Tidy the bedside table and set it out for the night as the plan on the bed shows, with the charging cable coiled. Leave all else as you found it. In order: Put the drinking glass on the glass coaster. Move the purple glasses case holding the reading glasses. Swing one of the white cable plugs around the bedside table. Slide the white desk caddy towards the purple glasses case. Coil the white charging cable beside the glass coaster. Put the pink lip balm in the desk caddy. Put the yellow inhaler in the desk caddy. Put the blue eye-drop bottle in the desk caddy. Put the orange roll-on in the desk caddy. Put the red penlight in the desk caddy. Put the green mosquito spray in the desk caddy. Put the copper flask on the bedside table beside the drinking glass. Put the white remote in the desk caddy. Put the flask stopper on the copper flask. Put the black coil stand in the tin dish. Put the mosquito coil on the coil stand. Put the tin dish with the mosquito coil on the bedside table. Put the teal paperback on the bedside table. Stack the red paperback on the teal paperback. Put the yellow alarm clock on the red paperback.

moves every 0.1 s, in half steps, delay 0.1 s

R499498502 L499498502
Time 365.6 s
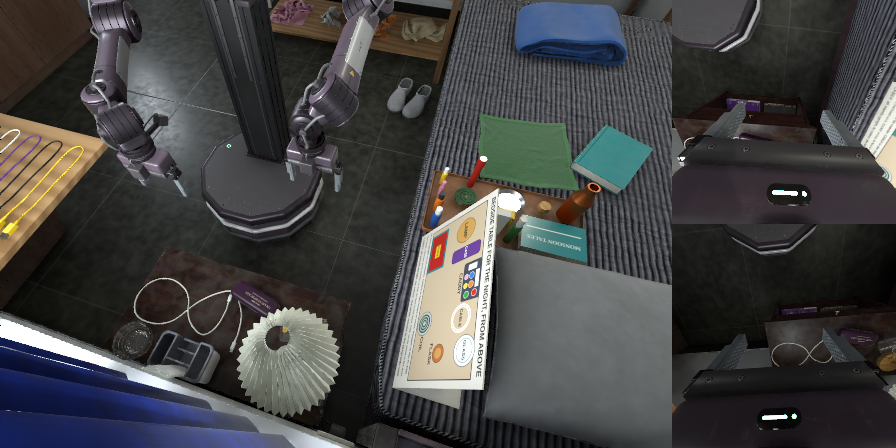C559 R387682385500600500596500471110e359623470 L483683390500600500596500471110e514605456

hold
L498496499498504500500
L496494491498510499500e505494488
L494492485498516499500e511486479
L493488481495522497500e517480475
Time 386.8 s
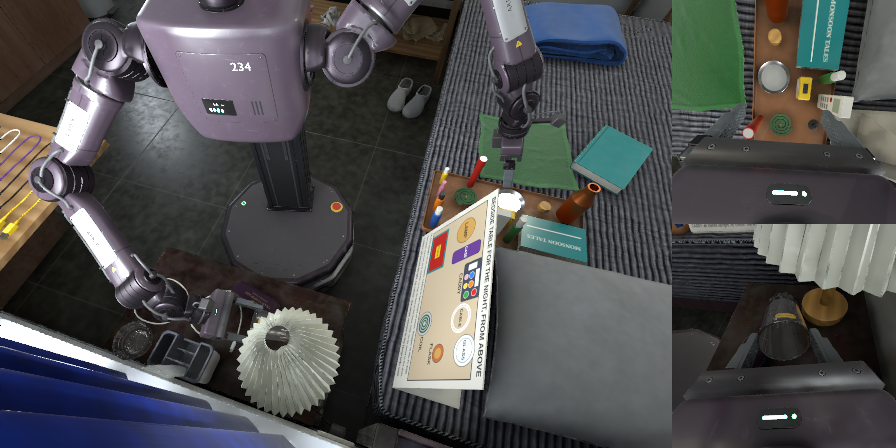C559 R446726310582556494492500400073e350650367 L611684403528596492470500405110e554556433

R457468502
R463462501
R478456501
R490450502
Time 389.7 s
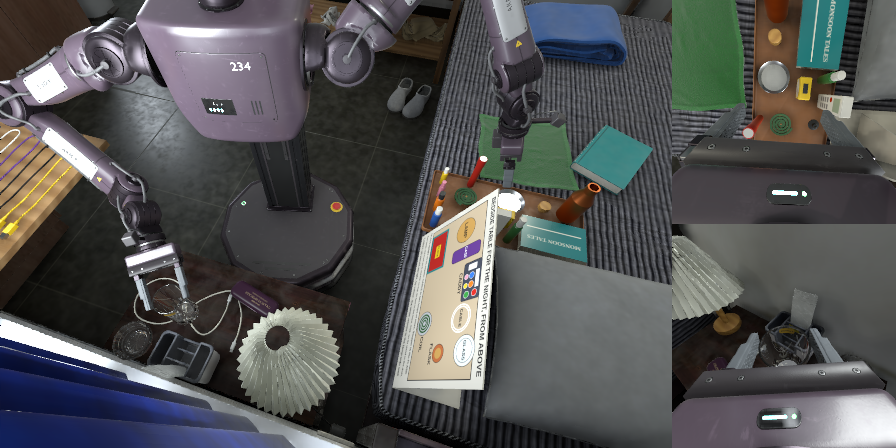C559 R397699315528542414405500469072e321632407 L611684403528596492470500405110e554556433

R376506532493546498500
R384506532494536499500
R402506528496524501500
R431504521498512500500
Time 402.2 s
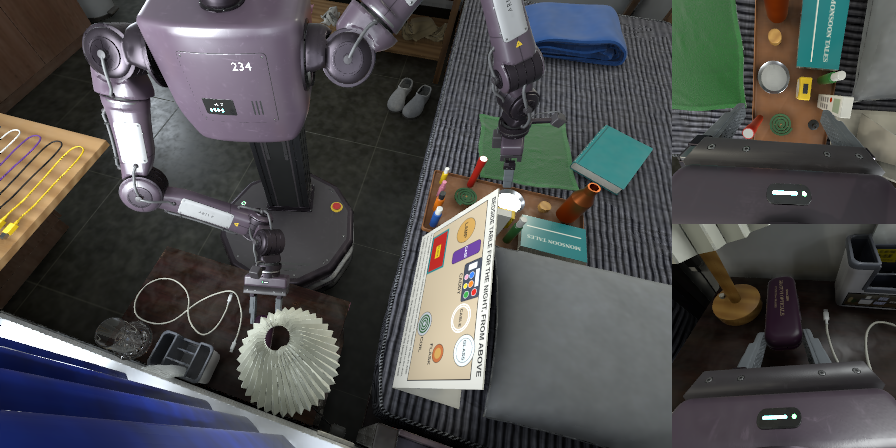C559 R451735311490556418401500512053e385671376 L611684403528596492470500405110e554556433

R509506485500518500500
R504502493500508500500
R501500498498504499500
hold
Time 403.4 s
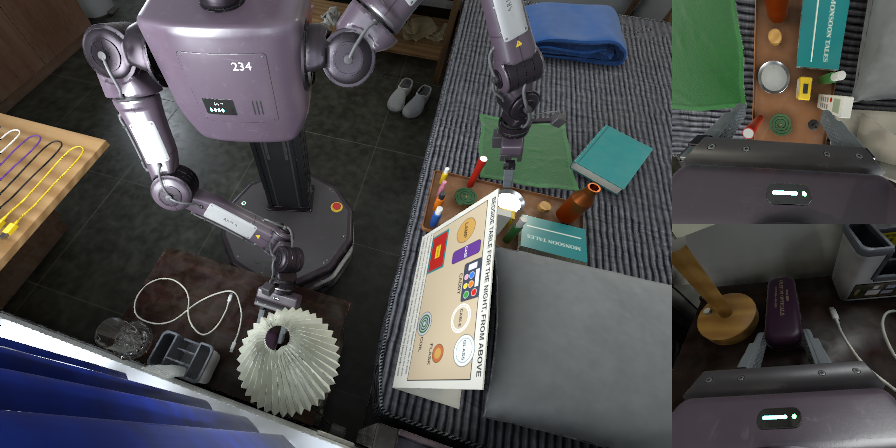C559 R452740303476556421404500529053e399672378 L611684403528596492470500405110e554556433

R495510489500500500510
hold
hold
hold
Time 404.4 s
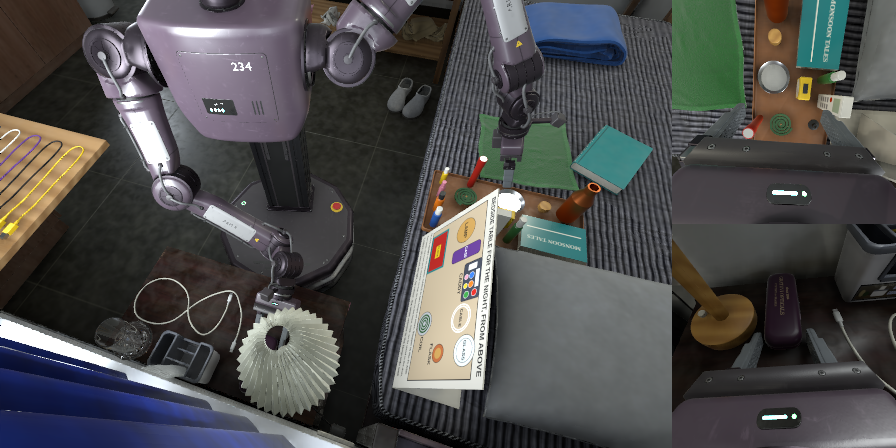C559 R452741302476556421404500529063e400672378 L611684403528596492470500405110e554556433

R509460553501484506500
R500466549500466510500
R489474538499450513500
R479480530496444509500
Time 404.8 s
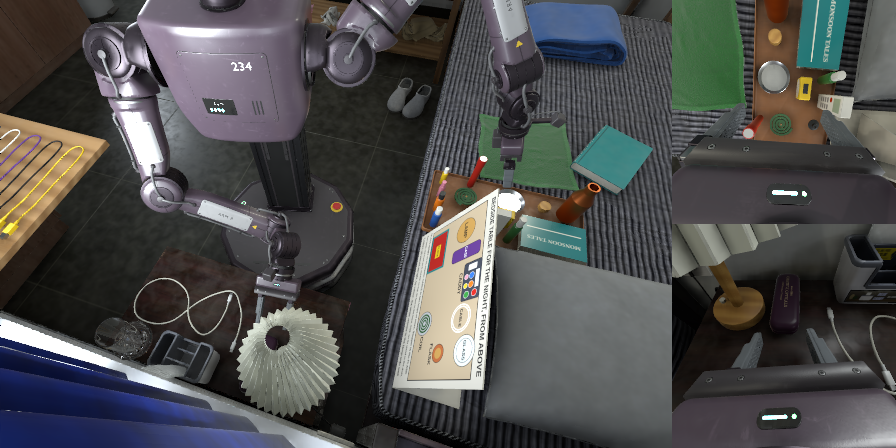C559 R454734312486556418401496514063e391671375 L611684403528596492470500405110e554556433

R476480529493444506500
R474482527493444504500e387452482
R470484528493444504466
R463486527495442505500
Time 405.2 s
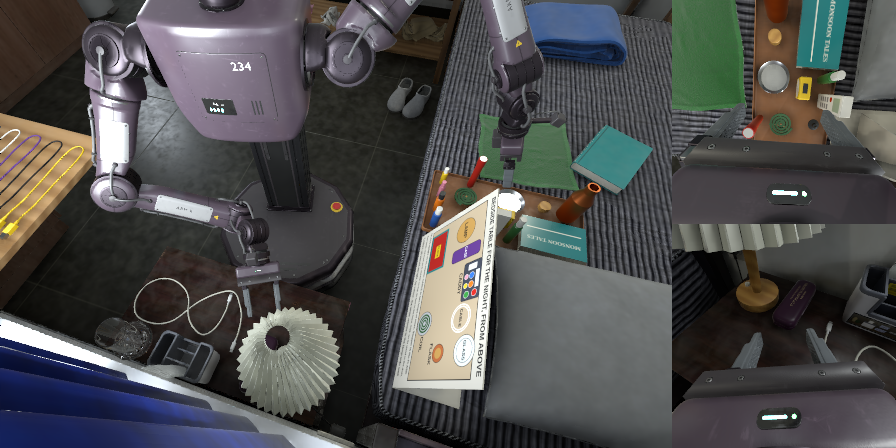C559 R449730318518553417404489473063e365664372 L611684403528596492470500405110e554556433

R457488527498442511500
R451492526502442516500
R447496525505442519500
R444498524506444525500
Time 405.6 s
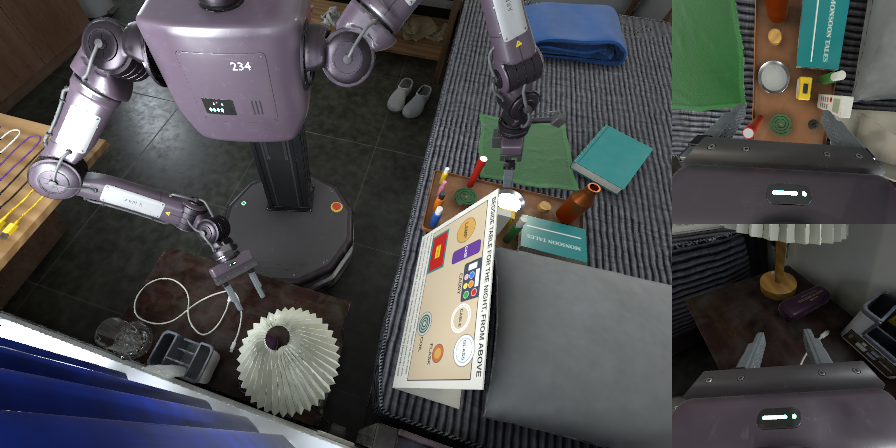C559 R440727324547554430426481436047e344647371 L611684403528596492470500405110e554556433

R446500522507446529500e447422509
R453504520510446531500e464436505
R459506518512448532500e483442488
R471506517511452536500
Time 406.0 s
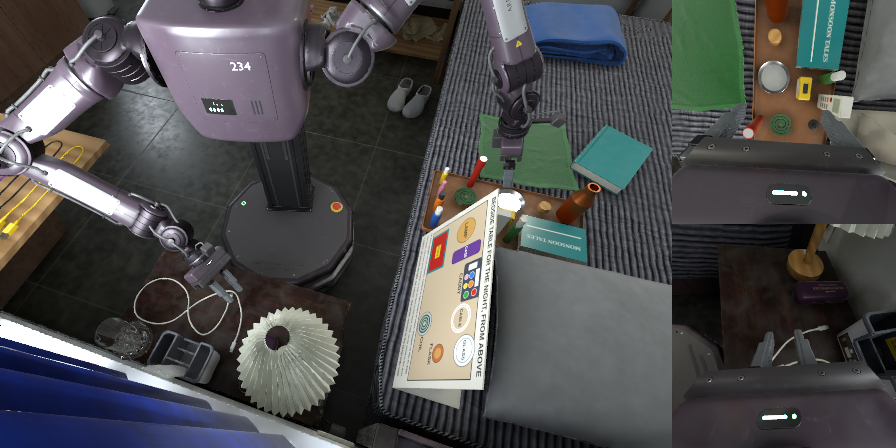C559 R429727329558568456463474411029e332630372 L611684403528596492470500405110e554556433

R480506517510454541500
R493506520508456541500
R499508521507458544500
R496510517505458546500
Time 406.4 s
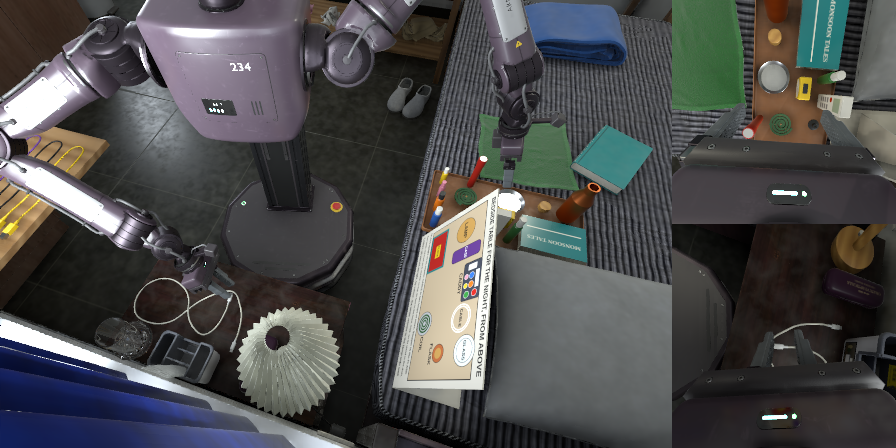C559 R425729334547586480503476403029e335621364 L611684403528596492470500405110e554556433

R489512513501458545500
R483516506498456544500
R479518497500454543500
R479516491503454536500
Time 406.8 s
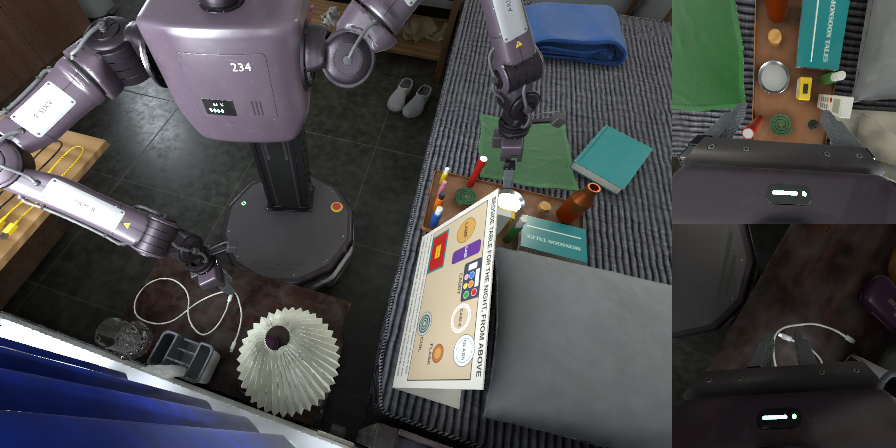C559 R423732337520598493541485410029e350618349 L611684403528596492470500405110e554556433

R485512489504456526500
R490510494504466516500
R496506499504478507500
R498502500502488501500
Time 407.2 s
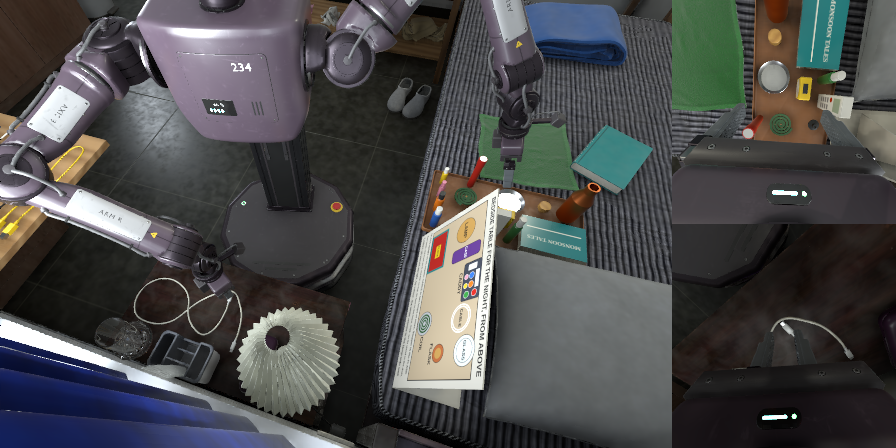C559 R420735335501600499569499428029e363616342 L611684403528596492470500405110e554556433

R498502500
hold
R498500500500500500500
R500498500
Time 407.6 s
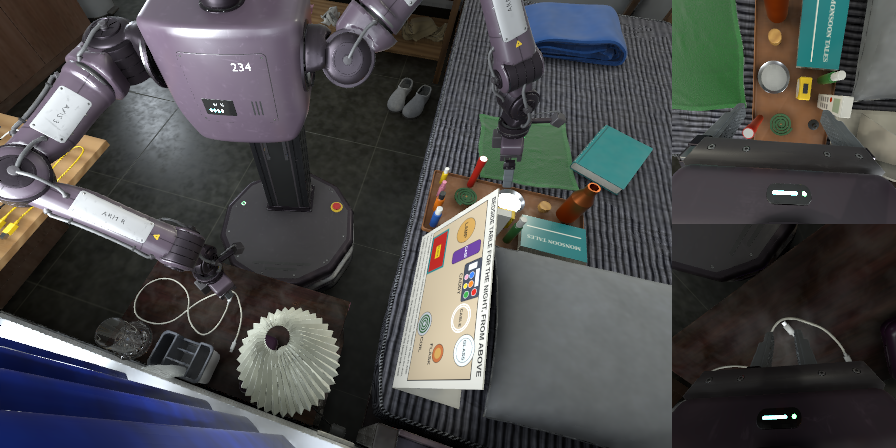C559 R420736335500600500573500432029e365616342 L611684403528596492470500405110e554556433

hold
hold
hold
R499504496500492500495
R500510490500482500500
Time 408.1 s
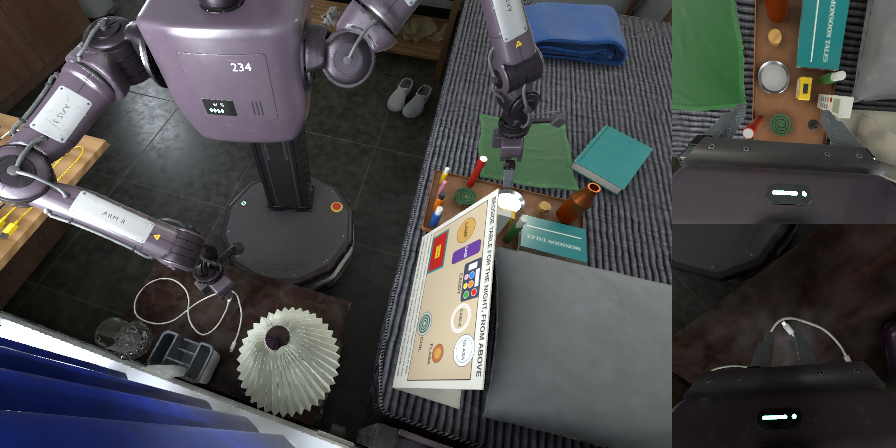C559 R420736335500600500573500432029e365616342 L611684403528596492470500405110e554556433

R499518486500476500500
R499524486500474500505
R500530492500484500500
R500532498
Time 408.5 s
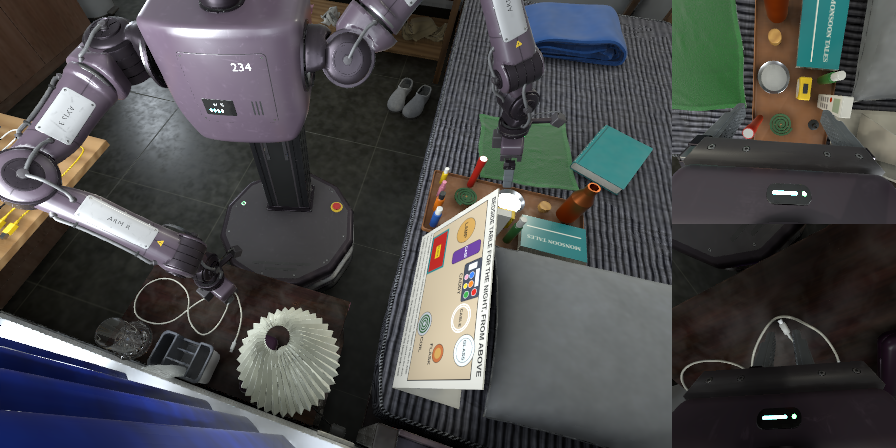C559 R420740332500600500583501445024e368617341 L611684403528596492470500405110e554556433

R498526500500498498500
R498516500
R499510502
hold
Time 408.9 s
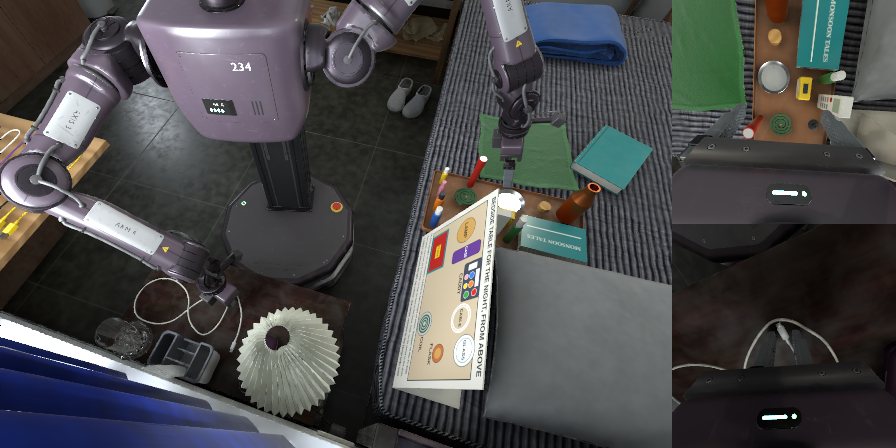C559 R420744331500600500585500447024e370620341 L611684403528596492470500405110e554556433

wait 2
R499506502
R499504502
R499502502
R499498502500502500476
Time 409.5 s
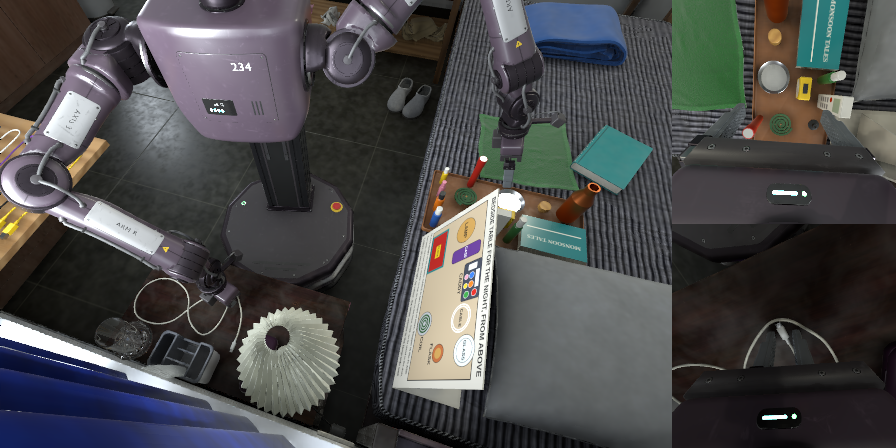C559 R420744331500600500585500447024e370620341 L611684403528596492470500405110e554556433

hold
R498498500500500500500
hold
hold
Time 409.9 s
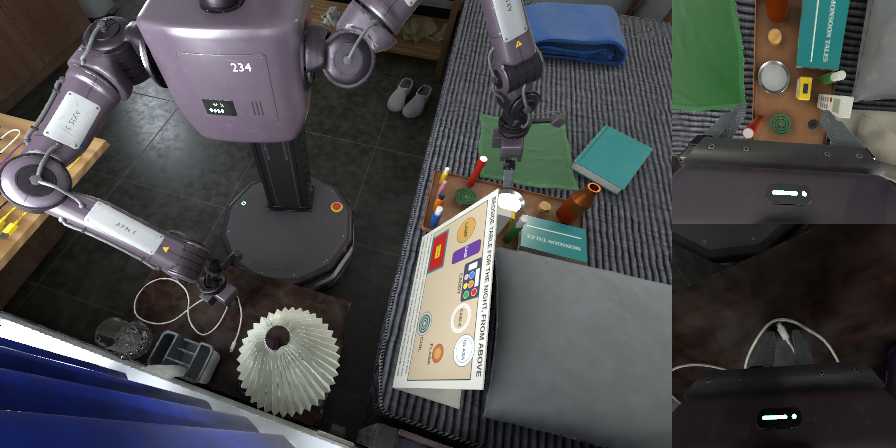C559 R420744331500600500585500447024e370620341 L611684403528596492470500405110e554556433

hold
hold
hold
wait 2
R506484484503504497500
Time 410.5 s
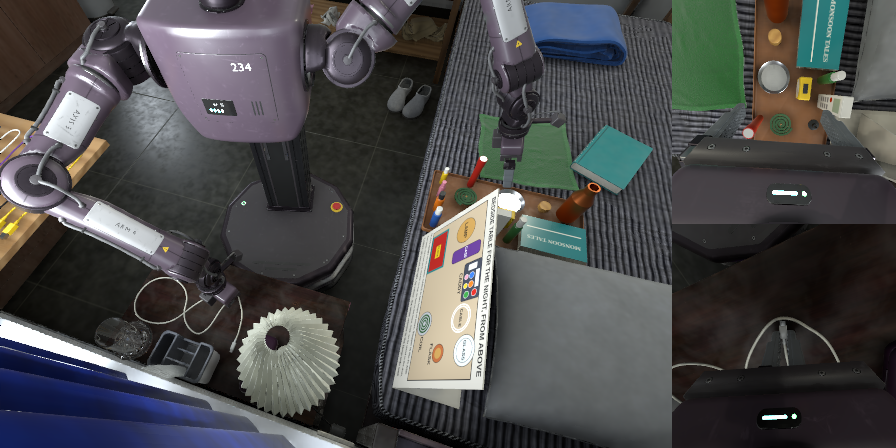C559 R419744331500600500585500447009e370620341 L611684403528596492470500405110e554556433

R514468464505512495500
R522450439509520494500
R527436425512526491500
R529426417514538488500
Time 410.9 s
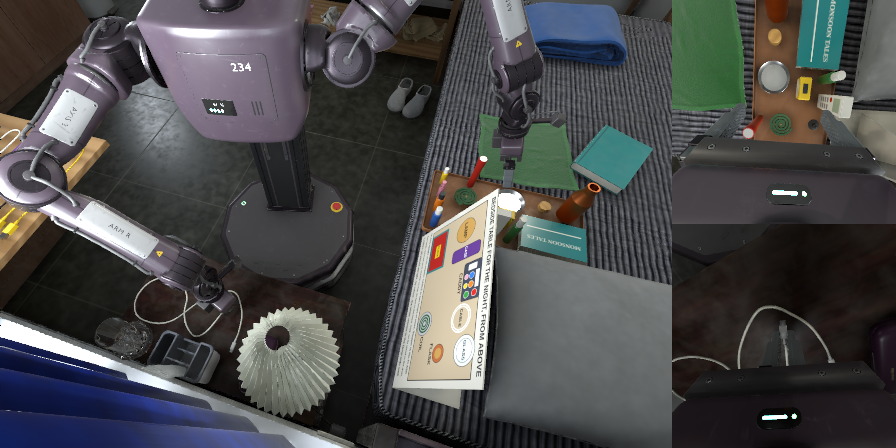C559 R422738323503600504580500440009e370617340 L611684403528596492470500405110e554556433

R528420419513548486500
R518414432511560485500
R504410448508572484500
R495412462506582482500
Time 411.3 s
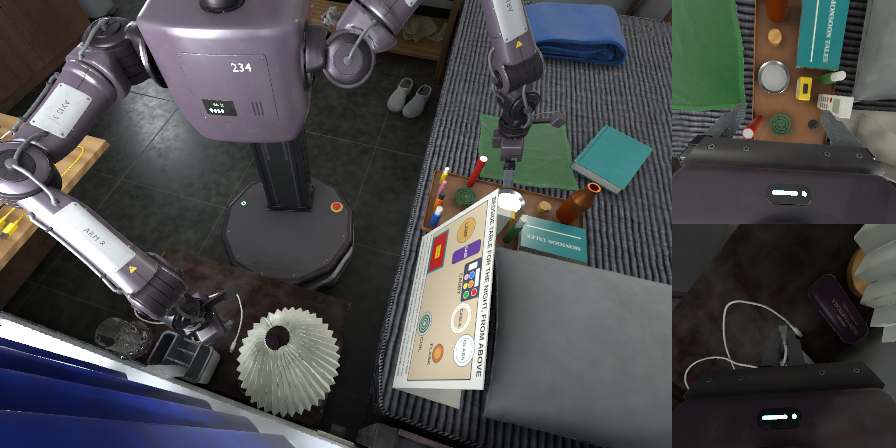C559 R428720306516598510553500415009e368612340 L611684403528596492470500405110e554556433

R493416471504588484500
R495422479501590485500
R496430483499592488500e441492535
R496436484498596490500
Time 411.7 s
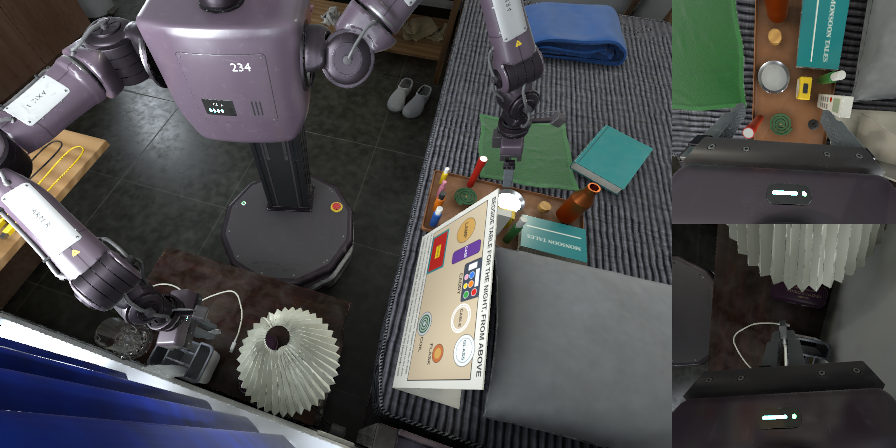C559 R427702299531595496489500401009e352609347 L611684403528596492470500405110e554556433

R496442484496598491500
R496452491494598493500
R496460493495598495500
R497474497496598499500
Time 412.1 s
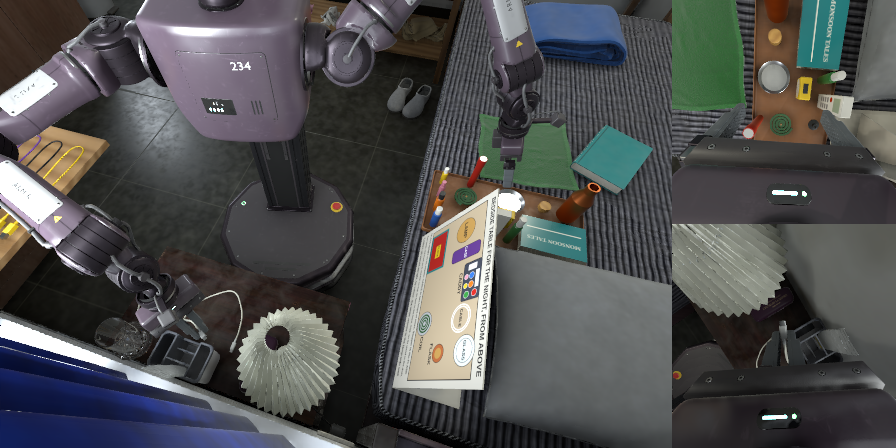C559 R426689295525592471425500434009e346609351 L611684403528596492470500405110e554556433

R494486499498598500500e560490461
R475498508500598500500e565462462
R450506516502598501500e563432470
R426512524504594499500e542426486
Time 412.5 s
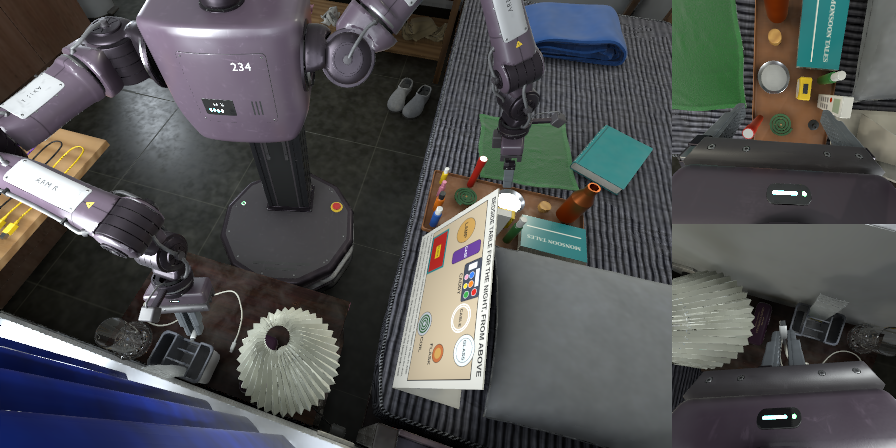C559 R424685295499592460400500503009e356605345 L611684403528596492470500405110e554556433

R408516529506588499500e518436500
R397520533507582496500e500450508
R393520534507578494500e475472516
R392522537505574495500e454502522
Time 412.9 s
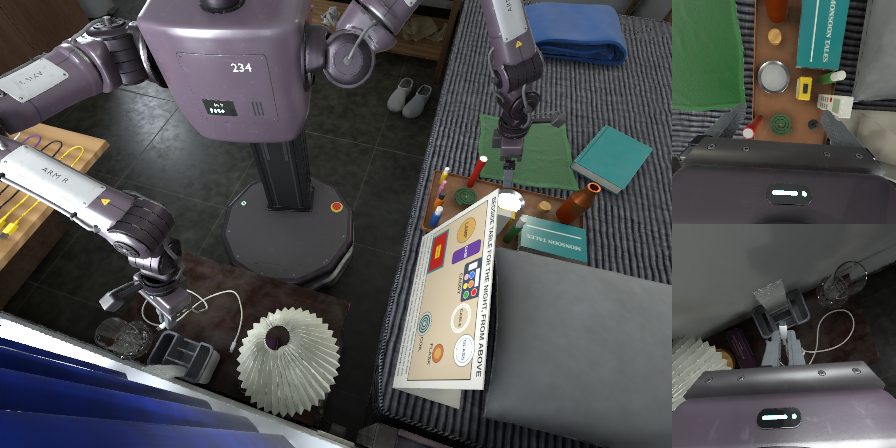C559 R405689301477593472424500565009e360591344 L611684403528596492470500405110e554556433

R392524537505570495500e445522526
R392528537504568493500e438524534
R392530537504568491500e432524543
R396532536502570489500e434524549
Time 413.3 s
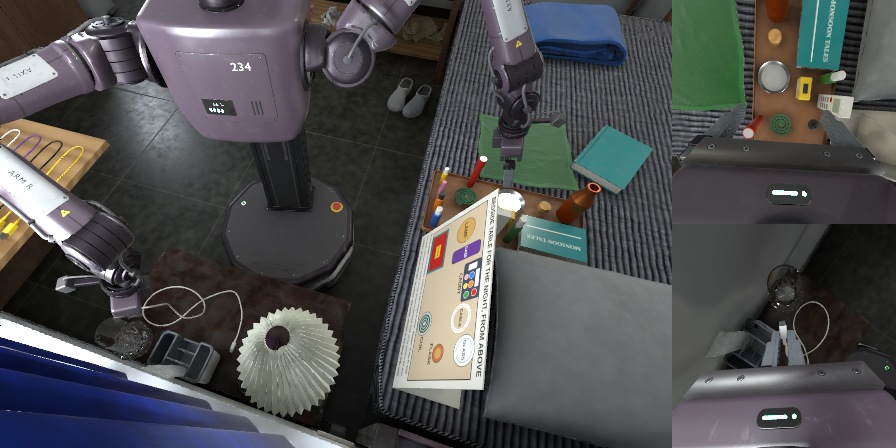C559 R381695309471595491470500595009e348594351 L611684403528596492470500405110e554556433

R397536535500572490500e439524552
R404540536498574490500
R412544534497578488500
R427550530495582487500
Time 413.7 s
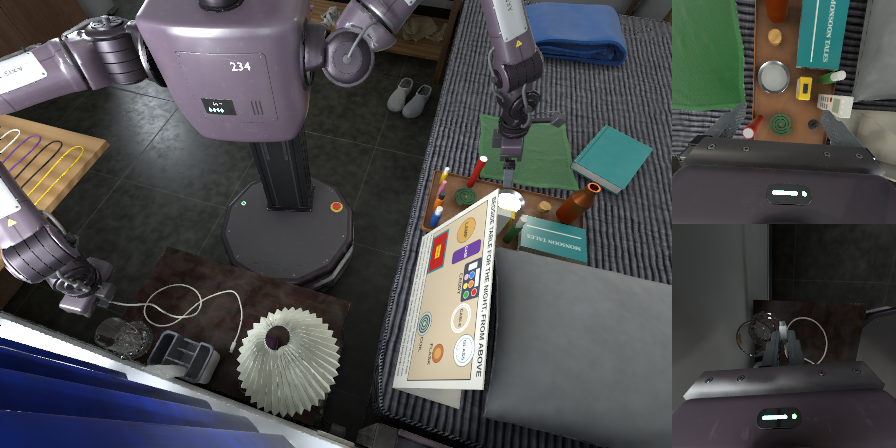C559 R359703317478597505525500597009e334599363 L611684403528596492470500405110e554556433

R445558528491586488500
R465576525486582487500
R480592528483578488500
R489600531481574490500
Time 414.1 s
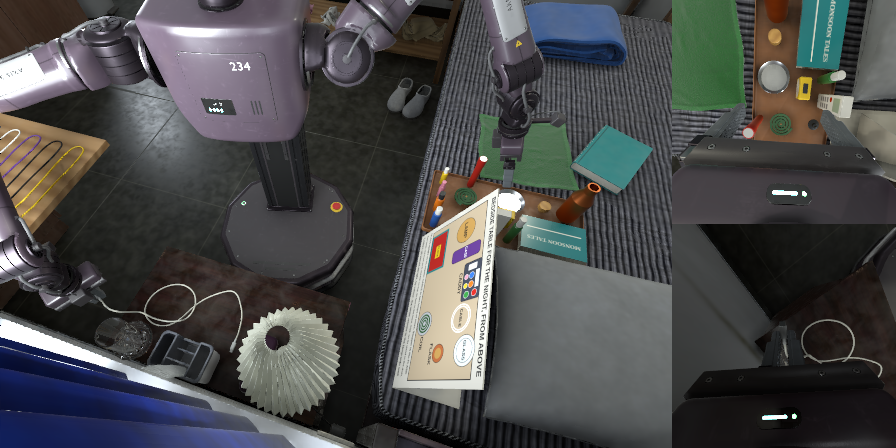C559 R346717324493599509578500562009e326607374 L611684403528596492470500405110e554556433

R497598538480574493500
R518576547484580496500
R542552556494584499500e498526515
R572534559498576500500e504520499
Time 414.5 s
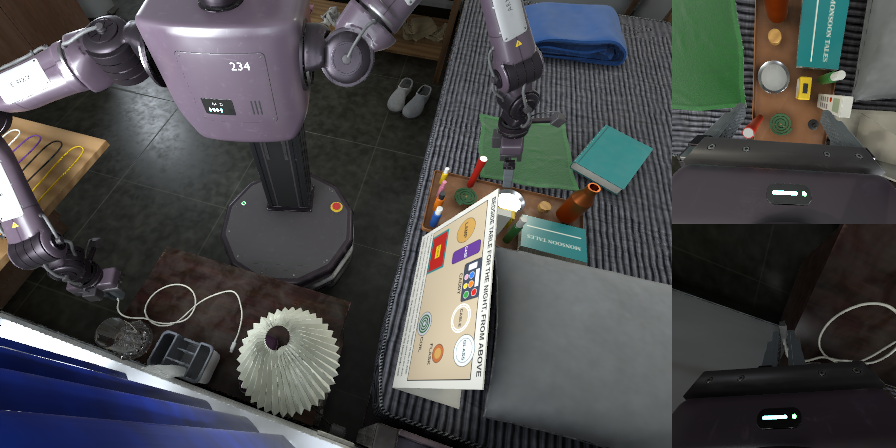C559 R346737332500600498600500507009e322616382 L611684403528596492470500405110e554556433

R593522560500566500500
R598514556501556498500
R595508551503546497500
R578504541503534497500
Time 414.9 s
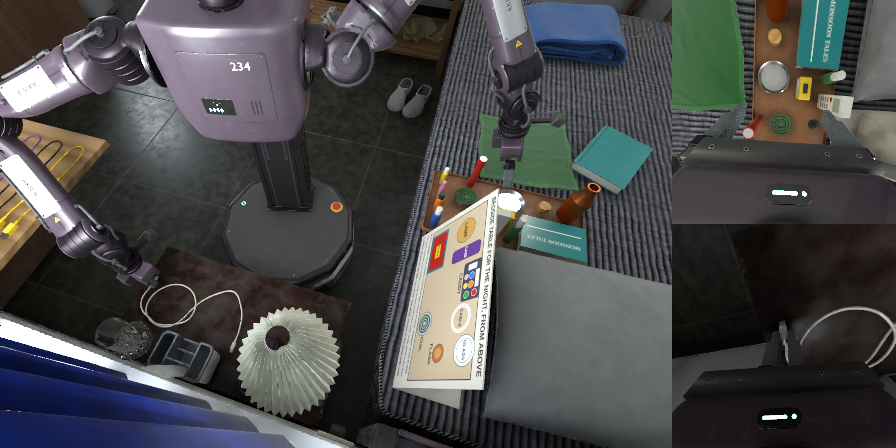C559 R364743345499600498590500456009e324622381 L611684403528596492470500405110e554556433

R557502529503524497500
R529500516501512498500
R507500504500504500500
R500500502e502496493
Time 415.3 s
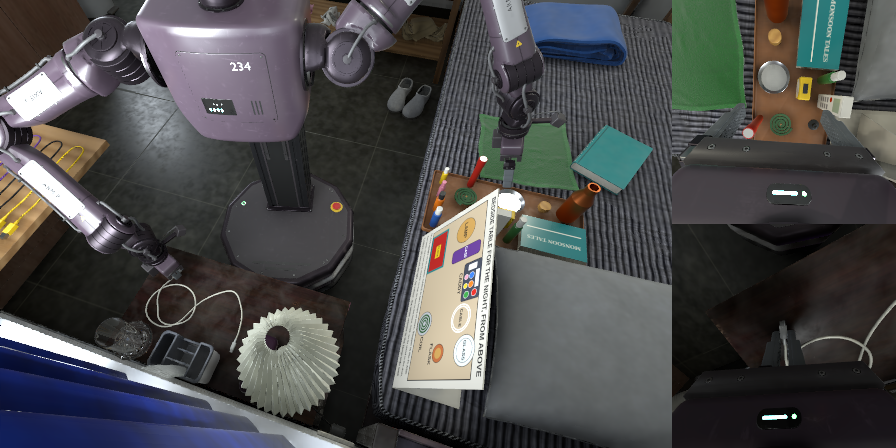C559 R377744351500600500580500440009e326626378 L611684403528596492470500405110e554556433

hold
hold
hold
hold
R498500500500500500514
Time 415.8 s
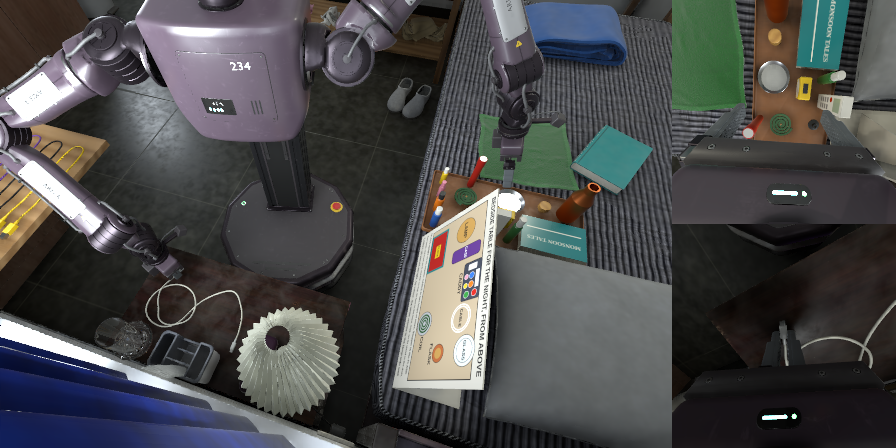C559 R377744351500600500579500439009e327626378 L611684403528596492470500405110e554556433

R498500500500500500511
hold
hold
hold
hold
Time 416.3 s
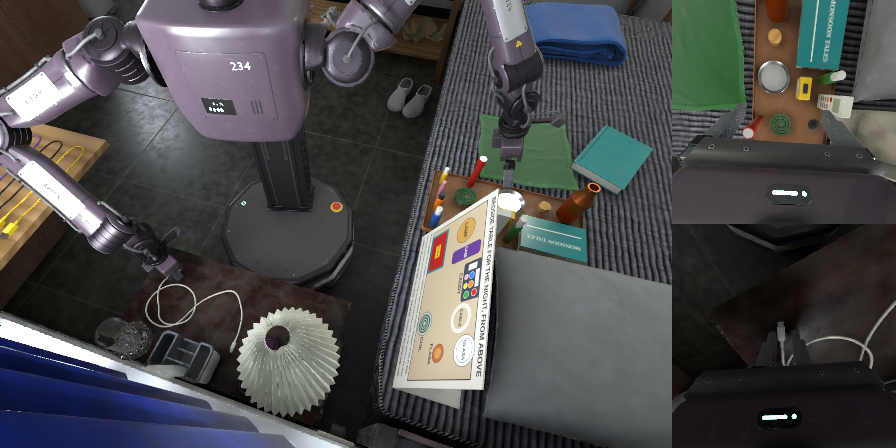C559 R377744351500600500579500439020e327626378 L611684403528596492470500405110e554556433

R500492502500500500506
R500482502
R498470500500498500500
R498456500500494500500
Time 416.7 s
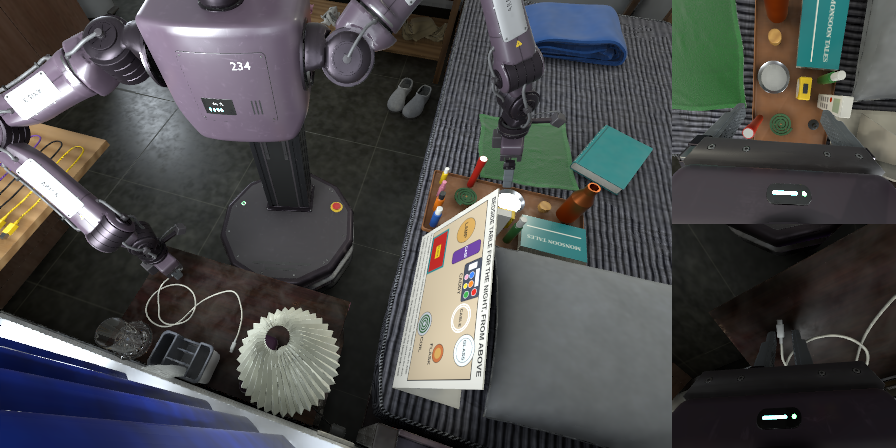C559 R377741351500600500580501439026e326625378 L611684403528596492470500405110e554556433

R500454500500494498500
R499466502500494500500
R500478500500494500500
hold
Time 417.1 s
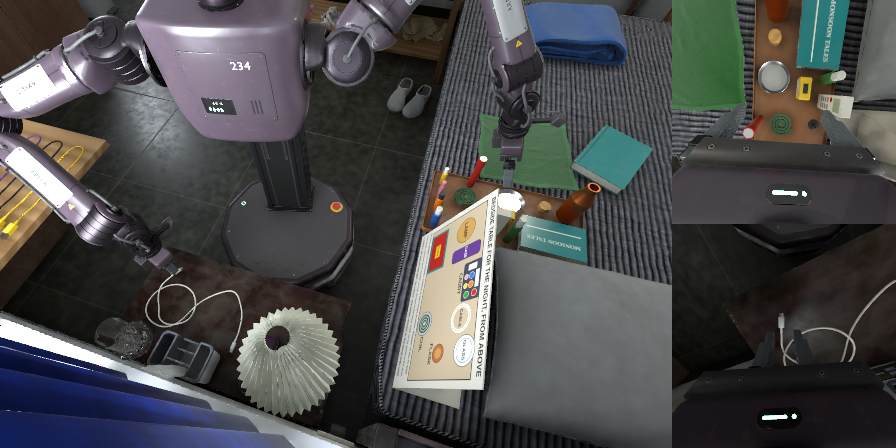C559 R377733351500600500582500443026e324621381 L611684403528596492470500405110e554556433

hold
R499500502
R499500502
hold
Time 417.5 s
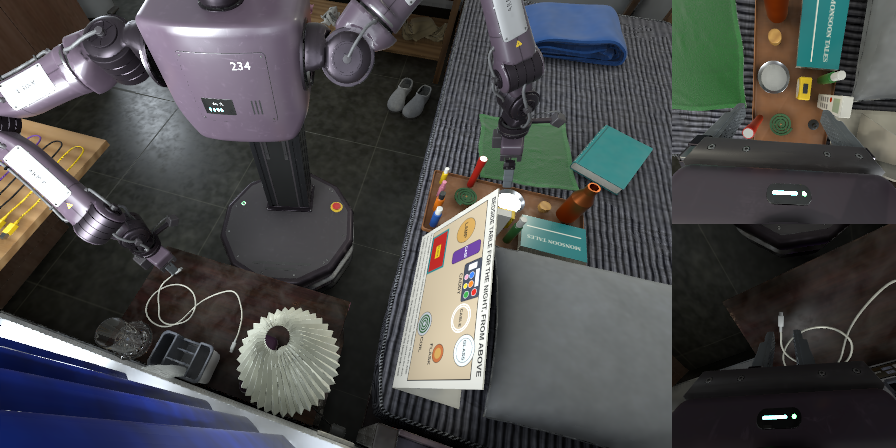C559 R377732351500600500583500444026e324620381 L611684403528596492470500405110e554556433

hold
R500490498498492500500
R501480494497480503500
R503474487495460503500
